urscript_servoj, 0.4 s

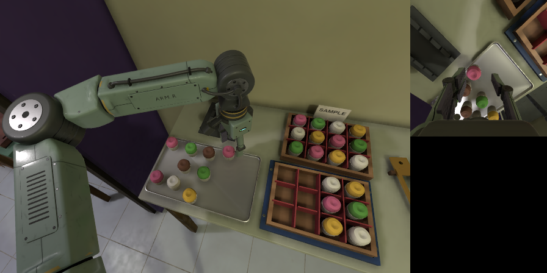R joints -46 104 84 110 -105 -90 -20, 677 -87 94, 0 0 -100, -71 -71 0, 54. Torso joints 617. Base. Camera 381 -157 584, 50 27 -82, 31 -94 -12
servoj([-0.8007, 1.8206, 1.4704, 1.9220, -1.8391, -1.5730, -0.3487])
rq_move(140)
set_torso([0.617])
set_base([0.000, 0.000, 0.0000])

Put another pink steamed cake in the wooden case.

servoj([-0.8386, 1.8028, 1.4860, 1.9361, -1.8168, -1.5656, -0.3204])
